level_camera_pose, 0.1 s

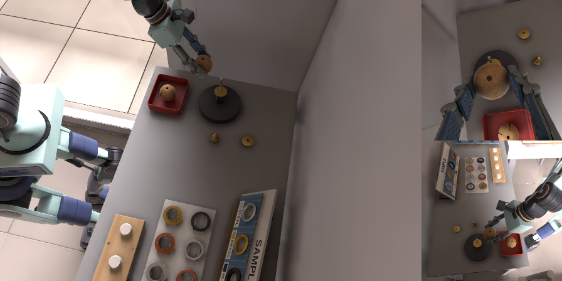R -12 745 633, 55 83 -9, -15 0 -99, 52. Camera 952, 2 89 46, 100 -2 0
R497686408555583491485500401052

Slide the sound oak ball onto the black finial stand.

R499686408555583491485500401046
